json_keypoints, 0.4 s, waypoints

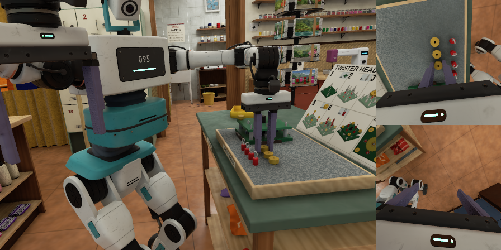R 330 -386 218, 0 0 -100, 0 -100 0, 128. L 496 115 55, 0 0 -100, -77 -64 0, 26. Base. Camera 707 -564 333, -56 78 -28, 82 57 -6
{"right": {"points": [330.5, -386.1, 338.4, 330.6, -312.1, 218.4, 330.4, -460.1, 218.4]}, "left": {"points": [496.1, 114.4, 174.9, 478.3, 100.4, 54.8, 513.6, 129.6, 54.9]}, "base": [0.0, 0.0, 0.000]}

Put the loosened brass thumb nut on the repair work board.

{"right": {"points": [330.4, -386.1, 338.5, 330.5, -312.1, 218.5, 330.3, -460.1, 218.5]}, "left": {"points": [496.1, 114.4, 169.2, 471.9, 95.5, 49.1, 519.9, 134.4, 49.2]}}
